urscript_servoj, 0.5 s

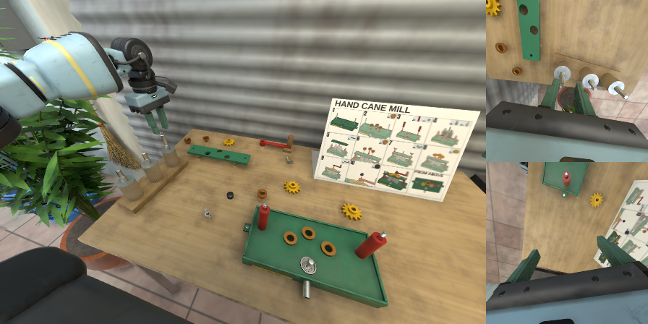R joints 2 135 38 93 129 -89 88, 490 -349 308, -1 -1 -100, 86 51 -1, 110. L joints 141 51 -105 67 -78 96 -80, 594 437 200, 0 -1 -100, -100 9 0, 30. Torso joints 365. Base. Head 17 41. Camera 209 25 474, 72 22 -66, 29 -96 0
servoj([0.0288, 2.3597, 0.6684, 1.6230, 2.2440, -1.5605, 1.5330]) # right
rq_move(0) # right
servoj([2.4525, 0.8836, -1.8306, 1.1721, -1.3657, 1.6771, -1.3935]) # left
rq_move(185) # left
set_torso([0.365])
set_base([0.000, 0.000, 0.0000])
set_head([0.2988, 0.7195])

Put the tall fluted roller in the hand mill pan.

servoj([2.4371, 0.8773, -1.8285, 1.1151, -1.3781, 1.6672, -1.4529]) # left
set_base([0.000, 0.000, -0.0002])
